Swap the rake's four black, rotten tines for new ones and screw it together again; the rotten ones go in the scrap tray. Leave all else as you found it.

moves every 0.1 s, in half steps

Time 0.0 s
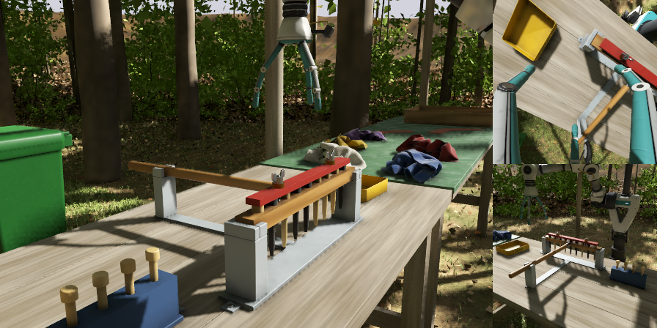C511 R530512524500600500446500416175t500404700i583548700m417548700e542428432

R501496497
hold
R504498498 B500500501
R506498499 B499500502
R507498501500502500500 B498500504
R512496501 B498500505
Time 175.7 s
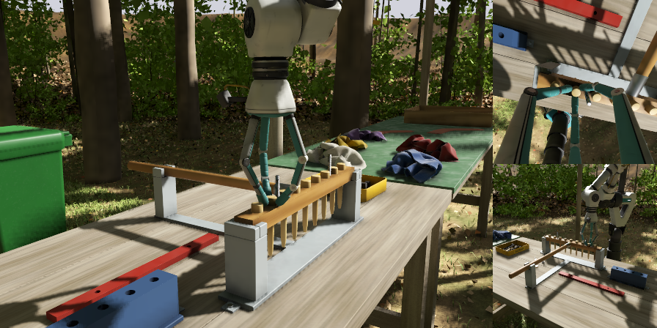C511 R511546433500600500576500565018t500487699i515509700m487508700e555412378

R502498499t500498499i501501499m499501499
Rt500497500i502501500m498501500
Rt500494500i504502500m495503500
Rt500494501m496502500
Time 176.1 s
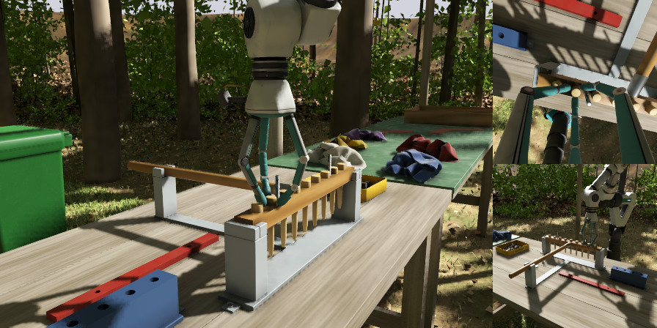C511 R510546433500600500576500565023t500483699i516510699m484509700e555412378

Ri502500500
R504482498t500495501i503501500m496502500
R504456498t500490500i507504500m492505500
R501428497500504500500i507504500
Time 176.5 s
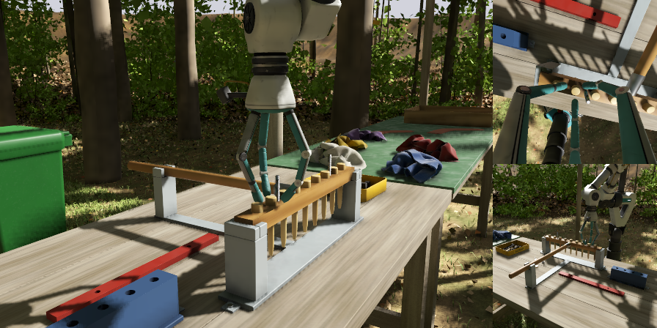C511 R511543433500600500576500565041t500473699i523513699m477514700e556411377

R497408499500510500500t500495500
R485414500500522500500
R461440502500534500500
R433480505500550500500
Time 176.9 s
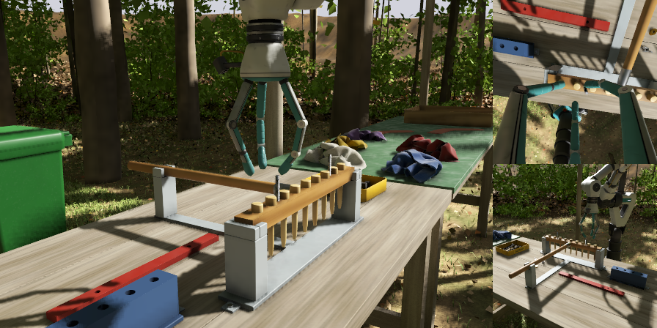C511 R507531433500600500583500556047t500470699i526515699m474515700e559410371

R402520510500566500500
R380552511500580500500
R369572514500590500500
R366582513500594500500
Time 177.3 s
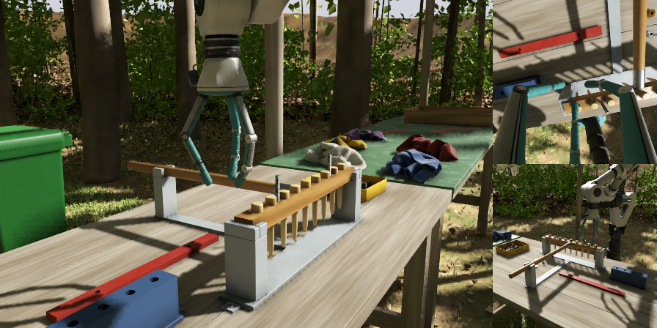C511 R489539435501600500599499517047t500470699i526515699m474515700e544423370

R366586513501596502500
R368588512501596502500
R368588512501596502500
R380580511501586502500
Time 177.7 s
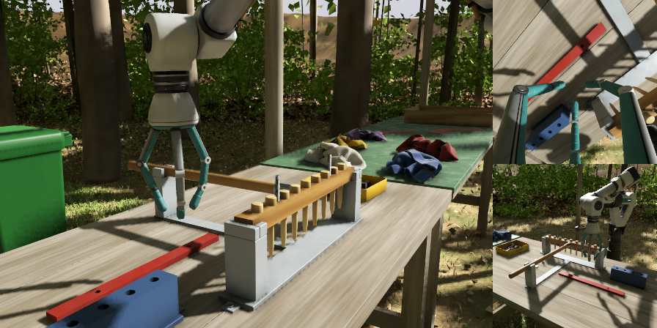C511 R470551437501600500596499472047t500470699i526515699m474515700e529444374

R403566507501566502500
R434544505500544504500
R463522501
R485508500
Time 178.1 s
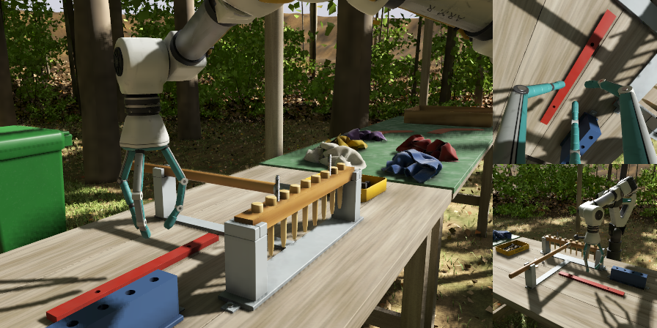C511 R456560439500600500583499444047t500470699i526515699m474515700e522457379

R496500500501504502500
hold
hold
hold
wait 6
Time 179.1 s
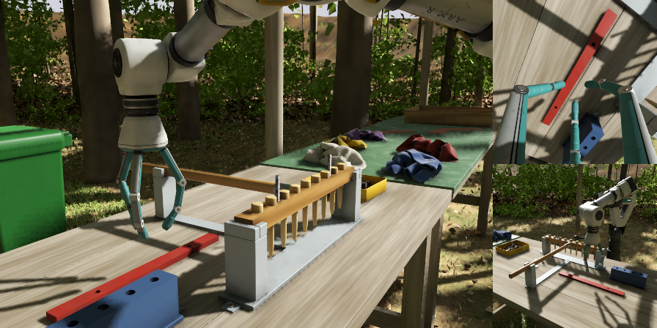C511 R456560439500600500583500444047t500470699i526515699m474515700e522458379

R501516497
R502538499
R500566500500502500500
R500584500
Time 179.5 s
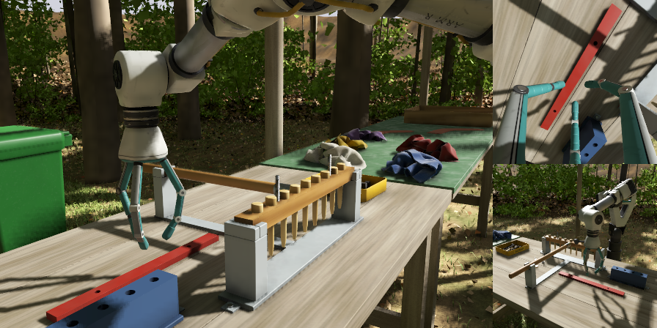C511 R455567439500600500582500443047t500470699i526515699m474515700e521460379

R500582500
R502570499
R504552498
R504538498
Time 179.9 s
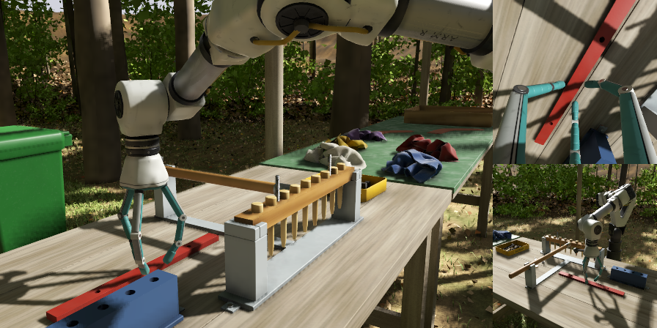C511 R455578439500600500582500443047t500470699i526515699m474515700e519467381

R504522498
hold
hold
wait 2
Rt500505500i496498500m504497500
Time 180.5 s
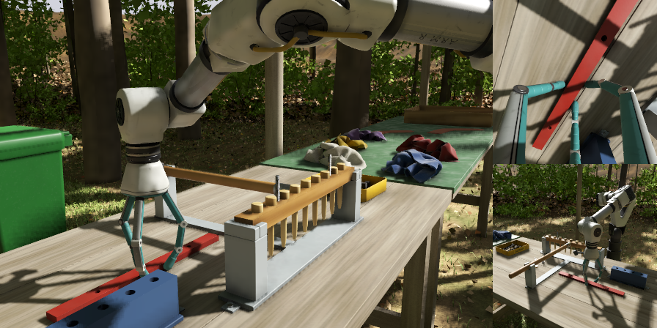C511 R455580439500600500582500443047t500470699i526515699m474515700e519469381

hold
Rt500505500i496498500m504497500
Rt500501500i496498500m504497500
Ri500499500m501499500
Rt500505498i495497498m506496498
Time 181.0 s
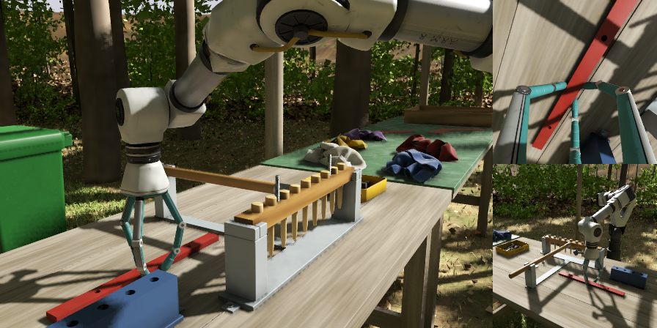C511 R455580439500600500582500443038t500474700i521513699m478513700e519469381

Rt500510497i490494497m511493496
Rt500513496i486492495m514491495
Ri490492497m510491497
Rt500514497i495491498m505491498
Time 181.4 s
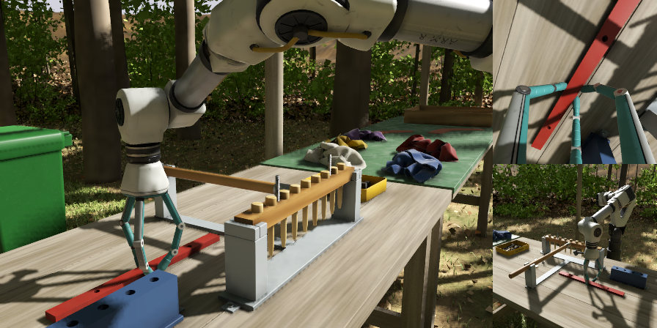C511 R455580439500600500582500443027t500475699i512512697m487511697e519469381

Rt500513497i499491499m503491498
Ri499490499m502490498
hold
hold
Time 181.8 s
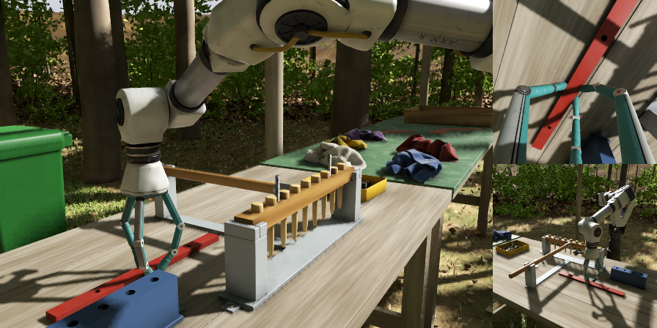C511 R455580439500600500582500443027t500475699i513511698m487511698e519469381

R502486499i499490498m501490498
R502470499
R504442498i500490498m500489498e503472507
R504414498
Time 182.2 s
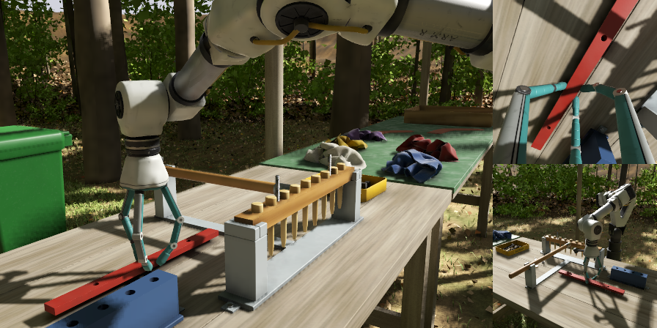C511 R455576439500600500582500443027t500474699i513510697m486510698e519467381

R504380498i501490499m500490499
R506356499
R519354505
R541366513500498500500
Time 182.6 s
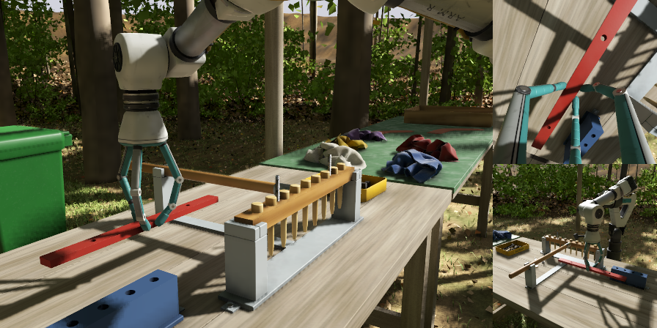C511 R456555439500600500582500443027t500474699i513510698m486510698e522456379

R573394527
R604420538
R630440548e536426497
R645452552e537428504
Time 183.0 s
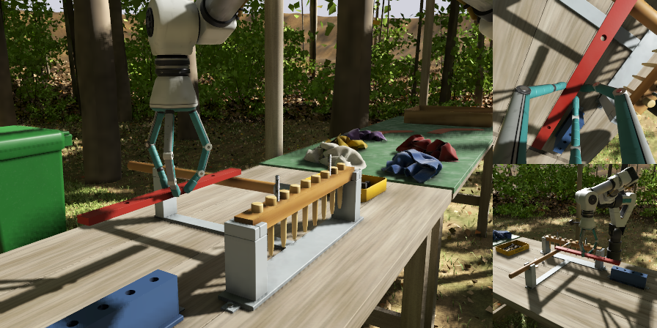C511 R471543445499600500583501444027t500474699i513510698m486510698e528444376

R654458557e539430509
R656462558e537436514
R656462558501498497500e537440521
R656462558
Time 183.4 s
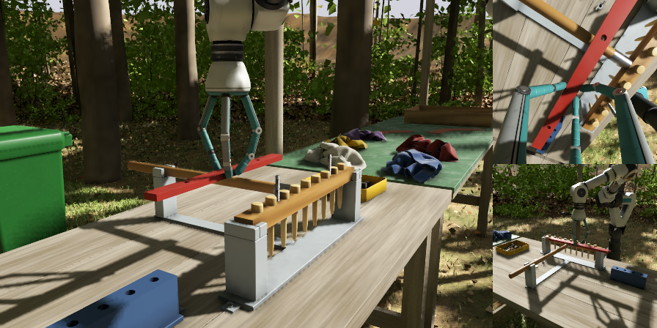C511 R492538454499600500583500444027t500474699i514510698m486510698e535432377

R656464558
R650466554
R629470546
R602476534
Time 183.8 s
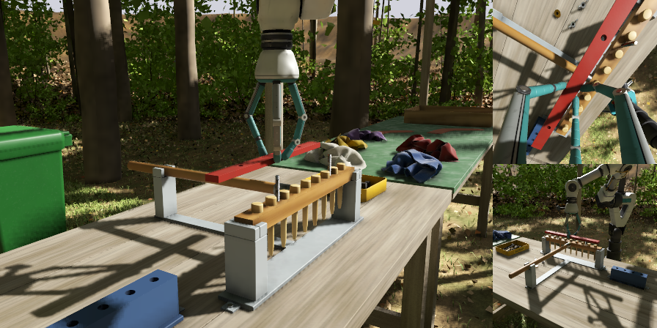C511 R517532463500600500583500444027t500474699i514510698m486510698e542423381

R566484521
R537490510
hold
Rt500515496i502490499m499490499
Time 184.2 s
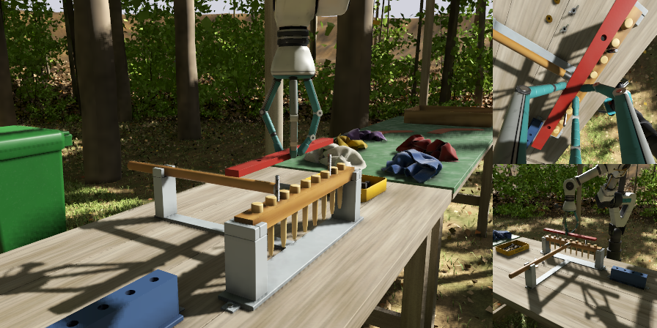C511 R523531465500600500583500444027t500474699i514510698m486510698e544421383

hold
hold
R502496499
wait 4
R525498482
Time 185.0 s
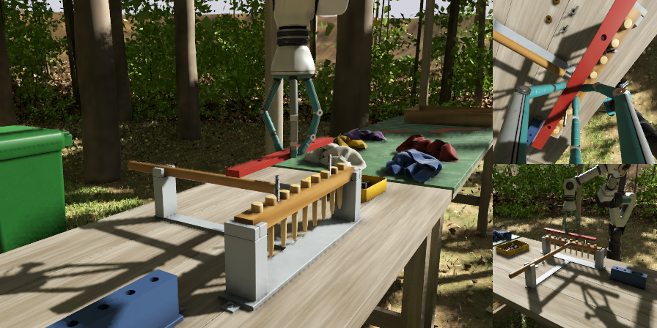C511 R523531466501600500583500444027t500474699i514510698m486510698e544421383

R545500469
R554506463
R549512468499500503500
R531518480
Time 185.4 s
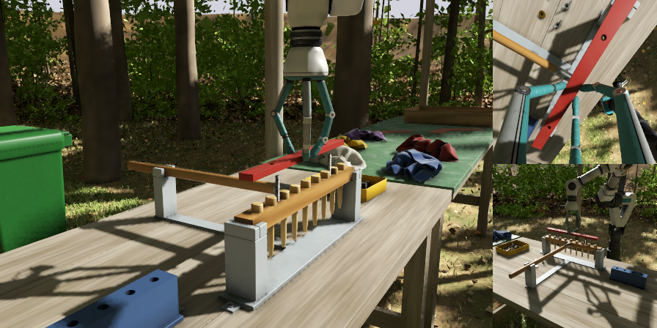C511 R530532461500600500583500444027t500474699i514510698m486510698e547419379

R517520488
hold
hold
R504502498
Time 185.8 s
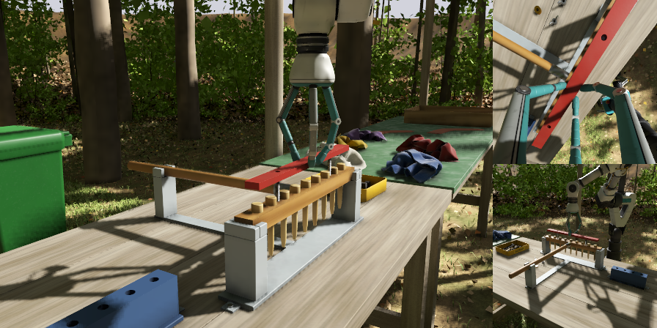C511 R531535460500600500583500444027t500474699i514510698m486510698e547418379

hold
Rt500514497i493494497m508494497
hold
hold
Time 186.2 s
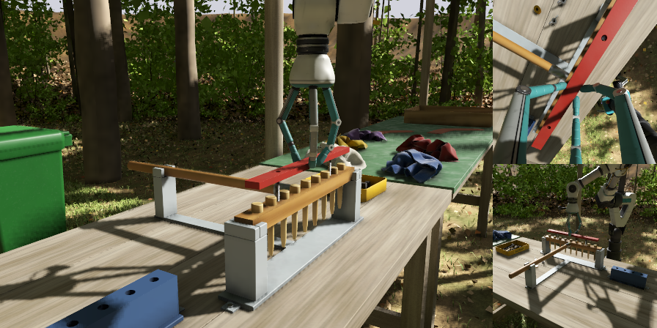C511 R531535460500600500583500444026t500475699i512511697m488511698e547418380

R504506498i495491497m505491497
R504516498
R504524498m503491498
R504526498
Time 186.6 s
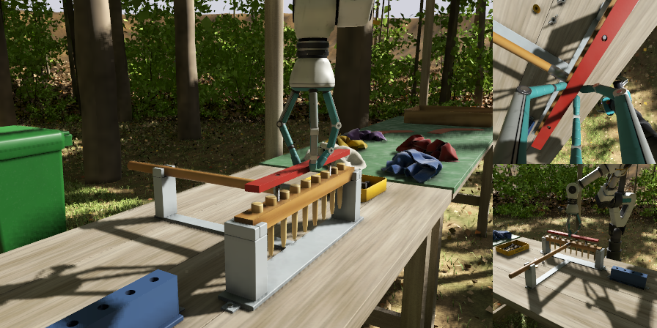C511 R531538460500600499583500444025t500475700i512511697m489511697e546419380

R501526497
R501524497
R503518497i497491498m503490497
hold
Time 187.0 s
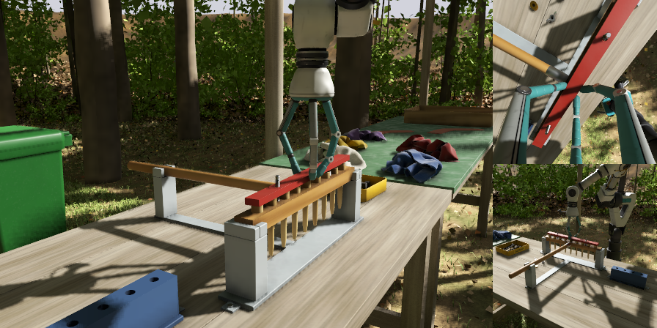C511 R531542460500600500583500444025t500475700i512511697m489511697e545420382

R504502498
Rt500514496i497491498m502491498
hold
hold
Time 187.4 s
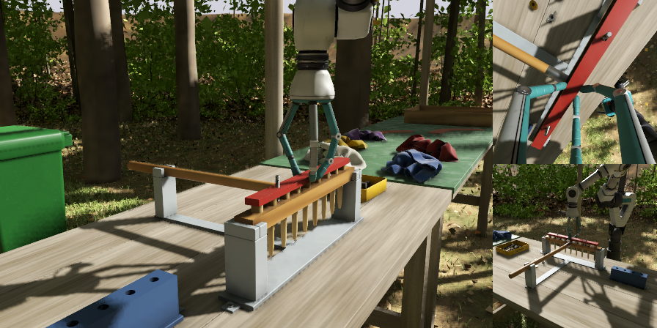C511 R531542460499600500583500444025t500475699i512511697m489510697e545420382

Rt500507498i499495499m501495499
R502498499t500500501i500499500m501500500
Rt500499500i501500500m499500500
R500498500t500499500i502501500m498501500
Rt500499499i502501500m497501500
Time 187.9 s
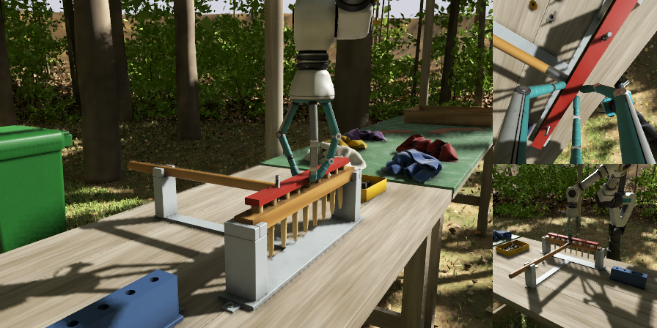C511 R531542460500600500583500444028t500472700i513512697m488512697e545420382

R500494500t500498500i503501500m497501500
R500488500t500495500i510503501m490503501
R502478499t500497500i510503502m490503502
R502464499t500499500i508502502m491502502
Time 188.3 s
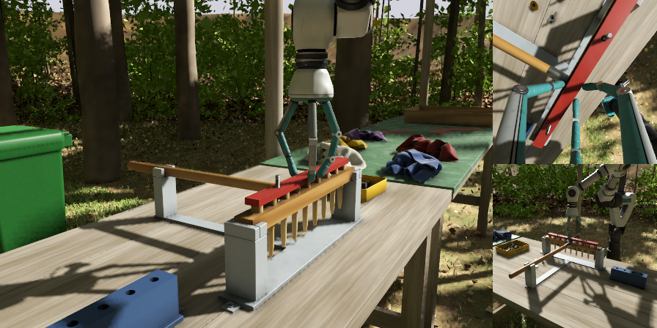C511 R531541460500600500583500444042t500468700i521514698m479514698e545420382

R502448499t500502500i504501501
R502438499m498500500
R504436498
R504452498m499500500
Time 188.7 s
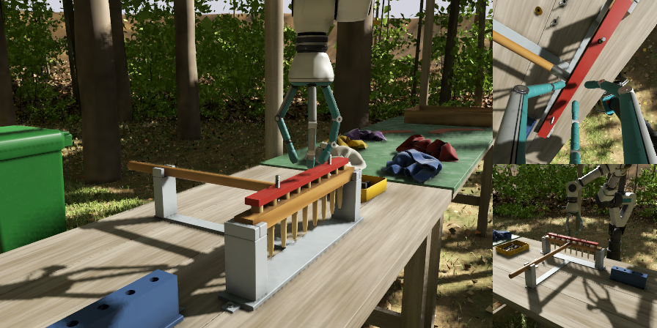C511 R531533460499600500583500444046t500470700i525515699m475515699e547418379

hold
R502486499
hold
hold
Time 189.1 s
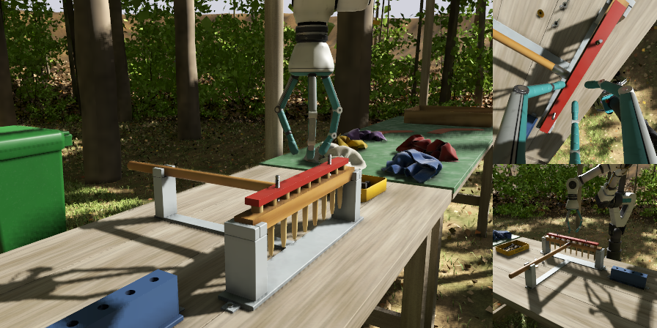C511 R531530460500600500583500444046t500470700i525515699m475515699e548418378

hold
R493504518500492500500t500505500i497497500m504498500
R482512543500482500500
R466522576500468500500t500505500i497498500m504497500e475508598
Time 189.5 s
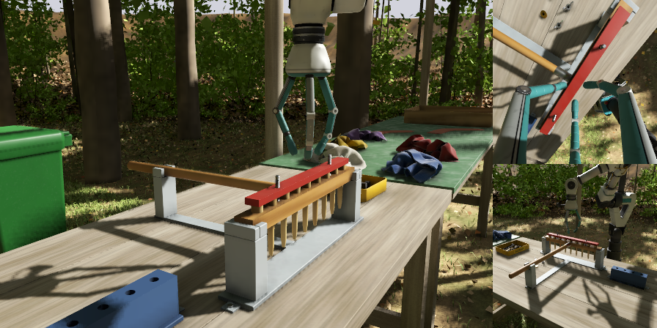C511 R529531464500600500586500449039t500475700i523513699m478513699e547418380

R453534603500456500500t500503500i496498500m503498500e472516626
R445548618500448500500t500504499i496498499m504497499
R443562623501444502500t500501500i499500500m501499500
R443574623501442502500t500503500i498499500m503499500
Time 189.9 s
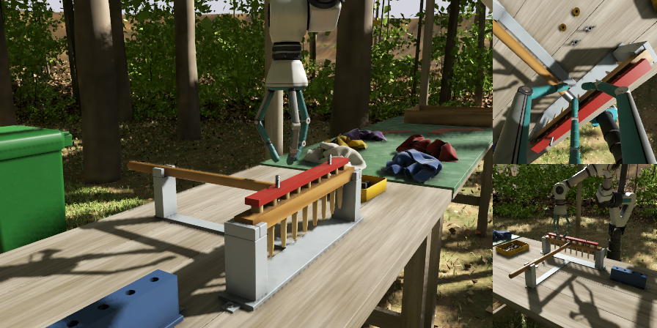C511 R520539482500600499596499474032t500478699i520512699m481511699e543421400

R444584621501442502500t500506498i493496498m507496498
R446590615501442502500t500499500i500500501m499500500
R447596613502442504500i502501501
R450600609502440504500
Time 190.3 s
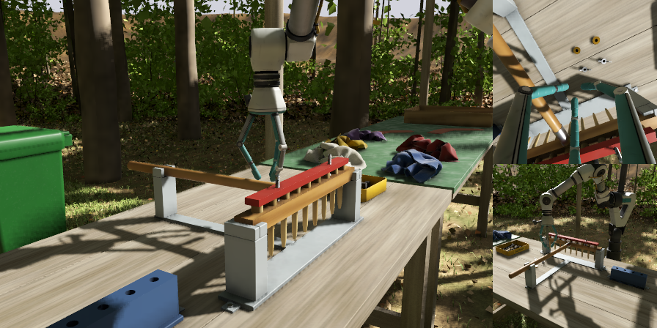C511 R511553500501600499600499505031t500478699i519511699m481510699e539432423

R452602606502440504500
R458604593503444503500
R466604576503448503500
R479594551503460501500
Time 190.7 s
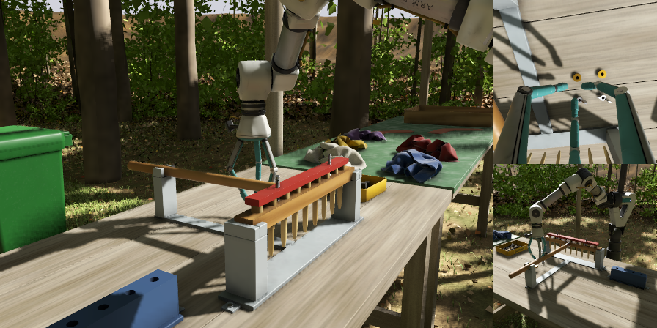C511 R504570515501600499594500535032t500477699i519511699m480511699e539447441

R489576529501472502500
R497548512501484502500
R499526503
R502508499
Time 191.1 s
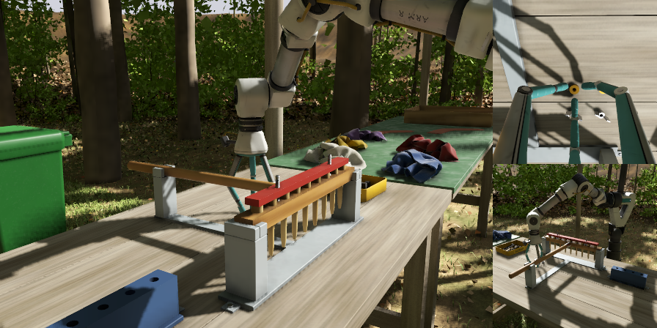C511 R503579517500600499590500543032t500477699i519511699m480511699e539455447

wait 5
R503498497
hold
hold
R503484497
R502476495
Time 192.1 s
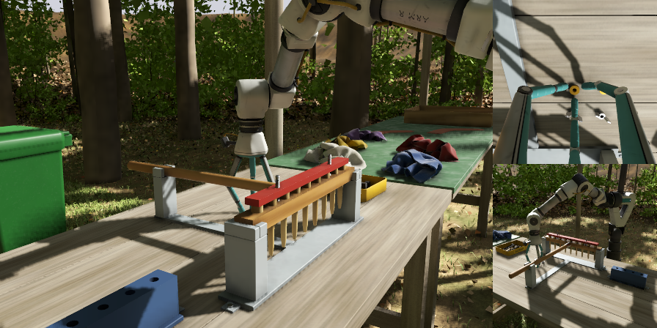C511 R503579517500600500590500543032t500477699i519511699m480511699e539455447

R500484496
R502502495
R503518497
R504522498
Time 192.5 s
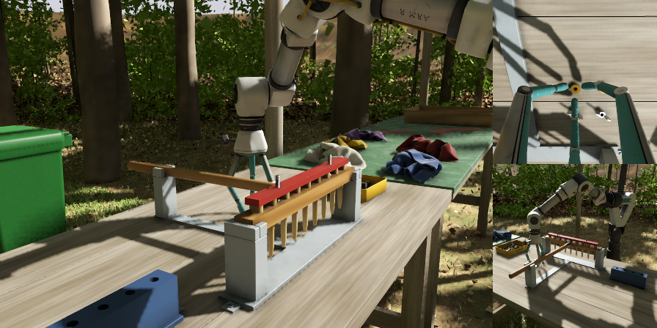C511 R503578517500600500590500543032t500477699i519511699m480511699e539454447

R502514499
hold
hold
R504500498
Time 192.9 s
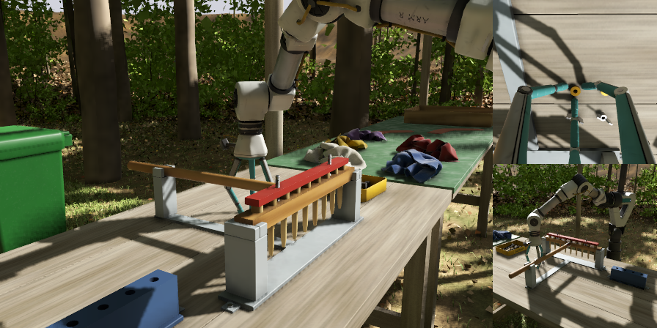C511 R503580517500600500590500543032t500477699i519511699m480511699e539456448

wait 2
Rt500505500i497498500m504499500
hold
Rm504498500
Rt500505500i497498500m503498500
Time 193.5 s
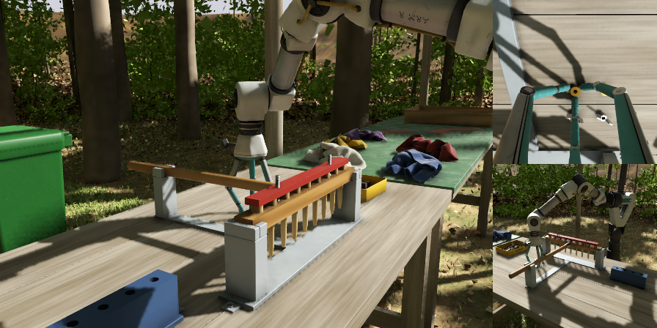C511 R503580517500600500590500543024t500482699i516510699m484509699e539456448

Ri497498500m503498500
Rt500505500m503498500
Rt500505500i497498500m503498500
Rt500501500i501500500m499500500
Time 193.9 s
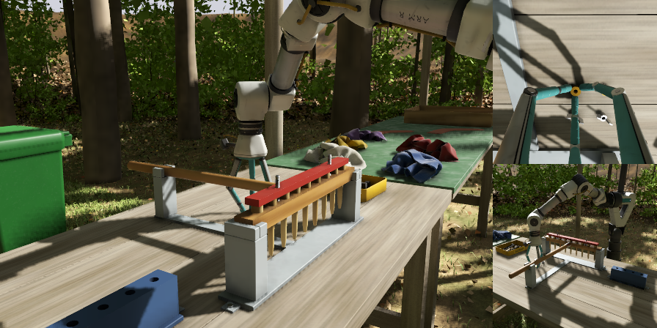C511 R503580517500600500590500544019t500486700i515509699m486508699e539456448

Rt500504498i495497498m505497498
Rt500506498i491495497m509495497
Rt500506498
hold
hold
Rm507497498
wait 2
R504488498
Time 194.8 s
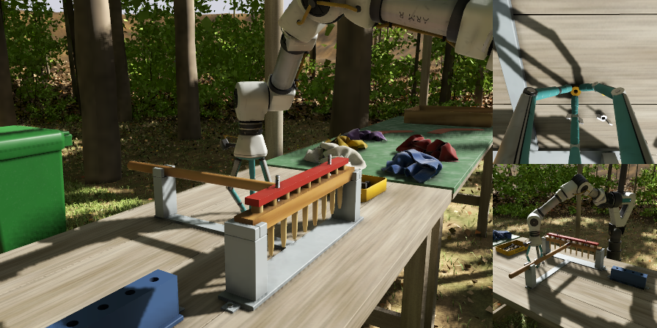C511 R503580517500600500590500543017t500487699i514508699m488507699e539456448

R505474498
R512446493
R522418481
R541396465
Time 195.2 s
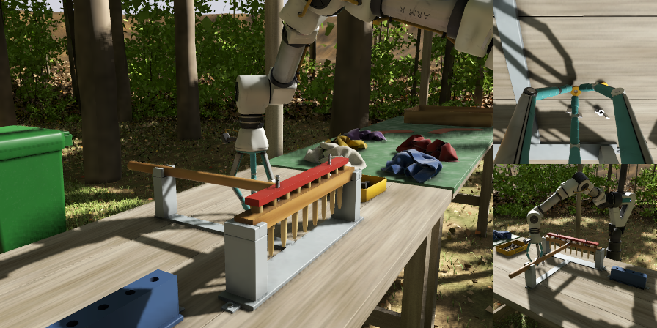C511 R504577517500600500590500543017t500487699i514508699m487507699e540451446

R561384449
R578382438
R588382431
R593384429m508497497
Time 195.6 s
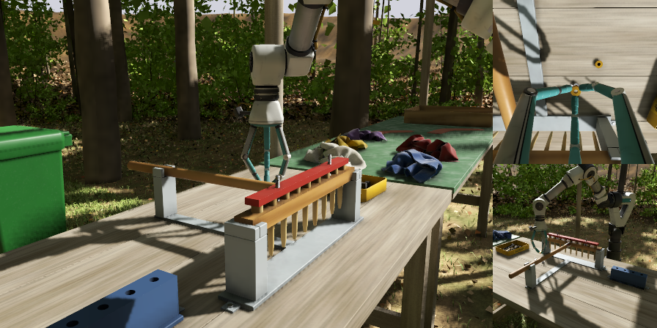C511 R514557508500600500590500544017t500487699i514508699m487507699e545433436

R595386428
R595388428
R596390425
R599398422e551428417
